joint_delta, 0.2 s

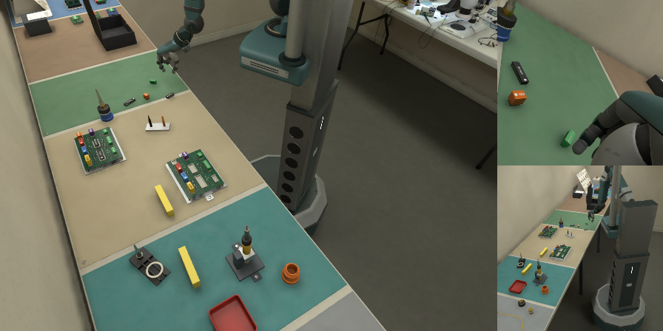R joints -24 39 132 -32 2, 475 201 83, 5 5 -100, 93 37 6, 15, tips 15 26 124, 15 68 125, 6 43 74. Torso joints 756. Base. Camera -426 1075 849, 33 -57 -75, -86 -51 1

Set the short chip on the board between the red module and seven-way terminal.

R499502501494508501t500499500i500500501m500500500
